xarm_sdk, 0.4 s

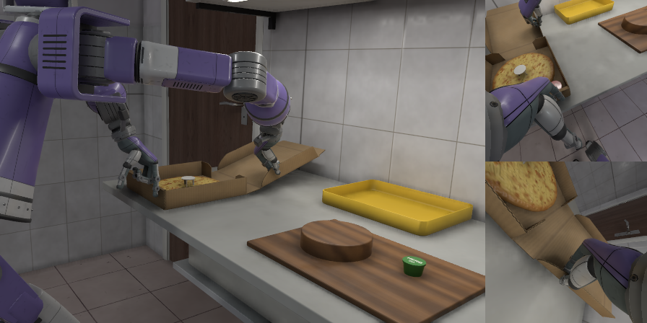R 657 -318 65, 41 -32 -85, 42 90 -13, 0, tips 14 39 125, 19 53 126, 5 52 124, -13 50 122. L 261 -118 62, -43 -16 -89, -85 41 33, 60, tips 15 4 125, 14 -98 126, 6 -44 74, -10 -40 66. Base. Camera -577 -917 381, 85 49 -21, 51 -86 3
right.set_servo_cartesian([656.6, -318.2, 65.2, -171.0, 30.4, 159.8])
right.set_gripper_position(0)
right.move_thumb(14.2, 39.3, 124.5)
right.move_index(19.0, 52.7, 125.8)
right.move_middle(4.7, 52.4, 123.7)
right.move_ring(-12.8, 50.3, 121.9)
left.set_servo_cartesian([260.9, -117.5, 62.5, 159.4, -18.4, -109.2])
left.set_gripper_position(527)
left.move_thumb(15.1, 4.0, 124.5)
left.move_index(14.3, -97.6, 125.7)
left.move_middle(6.1, -43.6, 74.5)
left.move_ring(-9.9, -40.1, 66.2)
base.move(0.0, 0.0, 0.0)

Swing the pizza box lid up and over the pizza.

right.set_servo_cartesian([621.7, -302.5, 107.0, -169.3, 35.4, 161.6])
right.move_thumb(17.9, 61.8, 115.0)
right.move_index(19.4, 38.8, 120.0)
right.move_middle(3.7, 51.4, 123.7)
right.move_ring(-11.9, 46.3, 119.9)
left.set_servo_cartesian([261.1, -117.5, 62.4, 159.4, -18.4, -109.2])
left.set_gripper_position(533)
left.move_thumb(15.2, 3.1, 124.6)
left.move_index(15.4, -99.0, 124.9)
left.move_middle(6.1, -43.6, 75.0)
left.move_ring(-9.9, -40.4, 66.5)
base.move(0.3, 0.1, 0.0)
